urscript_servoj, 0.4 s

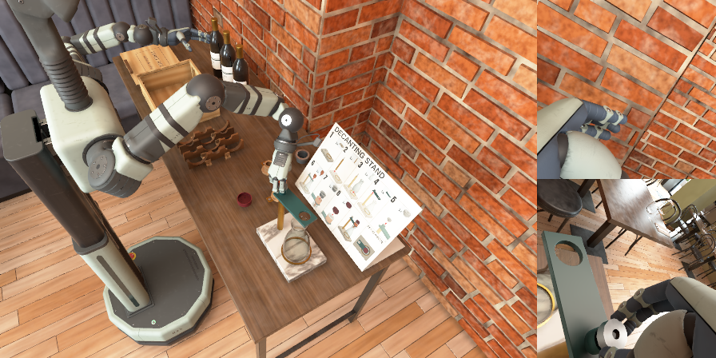R joints 124 -2 2 72 71 -67 80, 483 -332 270, 2 -1 -100, -78 -63 0, 19, tips 11 21 104, 20 54 105, 5 52 104, -8 36 47. L joints 141 103 51 130 23 5 -7, 485 271 421, 44 -88 -18, -90 -44 -2, 81, tips 13 10 103, 18 -89 104, 3 -89 105, -11 -90 102. Torso joints 824. Base. Camera 127 -876 1112, 31 54 -78, 87 -48 1
servoj([2.1617, -0.0336, 0.0271, 1.2566, 1.2428, -1.1683, 1.3984]) # right
rq_move(195) # right
set_thumb([0.011, 0.021, 0.104]) # right
set_index([0.020, 0.054, 0.105]) # right
set_middle([0.005, 0.052, 0.104]) # right
set_ring([-0.008, 0.036, 0.047]) # right
servoj([2.4602, 1.7916, 0.8986, 2.2713, 0.3979, 0.0871, -0.1144]) # left
rq_move(0) # left
set_thumb([0.013, 0.010, 0.103]) # left
set_index([0.018, -0.089, 0.104]) # left
set_middle([0.003, -0.089, 0.105]) # left
set_ring([-0.011, -0.090, 0.102]) # left
set_torso([0.824])
set_base([0.000, 0.000, 0.0000])

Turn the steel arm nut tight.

servoj([2.1613, -0.0346, 0.0230, 1.2531, 1.2434, -1.1723, 1.3973]) # right
rq_move(181) # right
set_thumb([0.011, 0.019, 0.104]) # right
set_index([0.019, 0.055, 0.105]) # right
set_middle([0.005, 0.055, 0.105]) # right
set_base([0.000, 0.000, -0.0002])
